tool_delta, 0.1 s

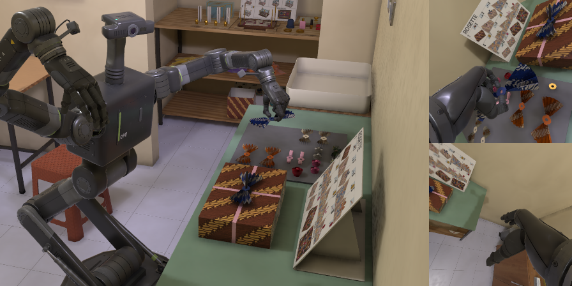R -291 496 1119, 0 100 0, 87 0 -49, 96, tips 15 -12 123, 21 106 124, 4 106 125, -13 107 122, -28 104 102. L 221 800 1776, 0 100 1, -58 0 81, 10, tips 18 -29 107, 18 -64 108, 7 -45 63, -11 -43 56, -22 -42 51. Base. Camera 977, 1 45 89, 100 -1 0

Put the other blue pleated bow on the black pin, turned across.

R500501499500500500500 L546465490500501517498t499500499i501503498m500501502r500500502l501500502 B500500500
